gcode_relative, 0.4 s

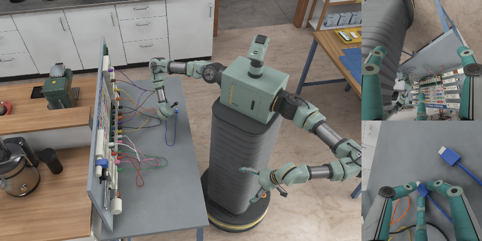R 83 -561 19, -51 -49 -71, 51 49 -71, 24, tips 0 -20 147, 18 9 146, -19 9 146. L 383 231 286, -2 -53 -85, 88 39 -27, 142, tips 0 82 147, 71 -41 147, -71 -41 147. Base. Camera 1109 422 1491, -52 -43 -74, -61 80 -4

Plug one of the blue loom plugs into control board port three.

T1 G91 G1 X0.3 Y0.1 Z-2.1 A0.0 B0.0 C0.0 S0.0
T1 M100 (thumb) 0.0 9.6 -7.9
T1 M100 (index) -15.1 -8.9 -12.4
T1 M100 (middle) 14.7 -9.0 -12.4
